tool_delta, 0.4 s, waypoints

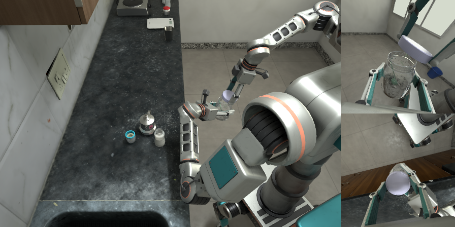R 284 796 859, -24 97 4, -4 3 -100, 76. L 270 891 863, 75 43 50, 61 -15 -78, 79. Camera 986, 0 73 68, 100 1 0

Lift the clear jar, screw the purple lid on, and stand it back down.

R500500500500500500490 L500500500500500500491
